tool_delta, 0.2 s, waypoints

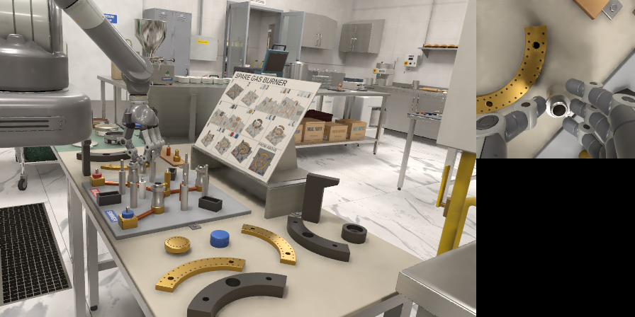R -299 347 1194, 6 100 -2, 93 -6 -37, 30, tips 0 -24 175, 30 22 177, 0 29 178, -30 22 177. Base. Camera 405, 2 27 96, 100 -8 0

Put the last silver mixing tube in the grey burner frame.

R499503475500500500485t500507498i500499500m500489498r500499500
